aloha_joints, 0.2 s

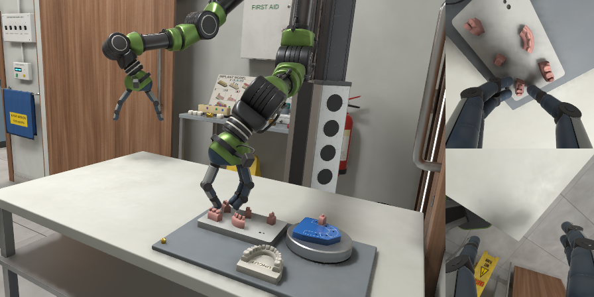R joints -25 43 36 18 -116 28, 566 44 148, 0 0 -100, 100 0 0, 126, tips 0 -75 146, 12 74 147, -12 74 147. L joints 56 5 79 33 -58 122, 374 570 47, -1 0 -100, 98 18 -1, 22, tips 0 20 145, 12 -19 147, -12 -19 146. Torso joints 839. Base. Camera 552 1257 334, -22 -95 -23, -97 22 6
[0.985, 0.080, 1.373, 0.577, -1.011, 2.134, 0.17, 0.000, 0.020, 0.145, 0.012, -0.019, 0.147, -0.012, -0.019, 0.146, -0.443, 0.753, 0.634, 0.310, -2.016, 0.486, 1.00, 0.000, -0.075, 0.146, 0.012, 0.074, 0.147, -0.012, 0.074, 0.147, 0.839, 0.000, 0.000, 0.000]

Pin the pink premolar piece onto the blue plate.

[0.985, 0.080, 1.357, 0.582, -0.996, 2.124, 0.17, 0.000, 0.020, 0.145, 0.012, -0.019, 0.147, -0.012, -0.019, 0.147, -0.443, 0.752, 0.636, 0.310, -2.017, 0.486, 1.00, 0.000, -0.075, 0.146, 0.012, 0.074, 0.147, -0.012, 0.074, 0.147, 0.839, 0.000, 0.000, 0.000]
